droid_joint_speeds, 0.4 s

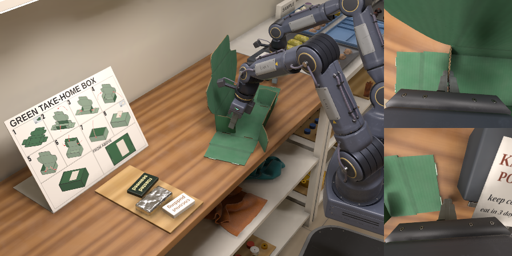R joints 2 32 -11 85 -16 60 -10, 511 -324 26, 0 0 -100, 10 -99 0, 0. L joints -30 35 -12 96 -27 45 43, 521 85 49, 27 3 -96, 11 -99 0, 2. Torso joints 392. Base. Camera -60 1496 1065, 39 -73 -56, -89 -46 -1

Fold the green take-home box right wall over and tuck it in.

[0.00, 0.03, 0.02, -0.01, 0.00, -0.01, -0.03, 0.87, 0.15, -0.08, 0.08, 0.08, 0.11, -0.15, -0.12, 1.00, 0.000, 0.000, 0.000, 0.000]
